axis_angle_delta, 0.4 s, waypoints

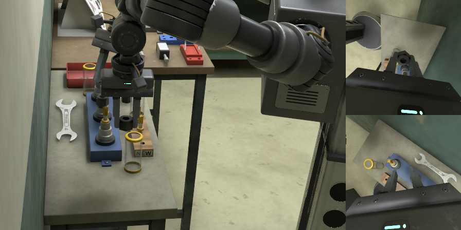R 534 109 180, 19 44 -88, 92 -40 0, 34. L 432 303 177, 0 0 -100, 96 27 0, 29. Base. Camera 211 1352 786, 10 -87 -48, -99 -15 7

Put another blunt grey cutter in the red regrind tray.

right position: 5.1 -15.3 0.0; rotation: 0.33 -0.22 -0.92 21.7
left position: 0.0 0.0 0.0; rotation: 0.94 0.32 0.10 0.1; gripper: 0.0
base: 0.0 0.0 0.0
